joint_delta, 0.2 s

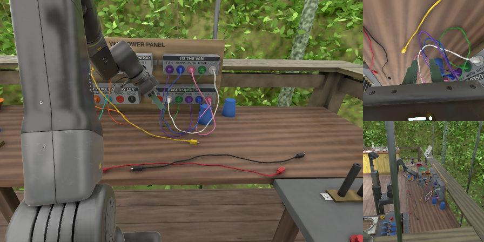R joints -6 30 95 -40 54 101, 562 -118 155, 17 -51 -85, 95 31 0, 24. Torso joints 380. Base. Camera -136 -151 443, 89 -7 -46, -7 -100 2

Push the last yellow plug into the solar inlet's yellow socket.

R546523510492501563500 B500500500
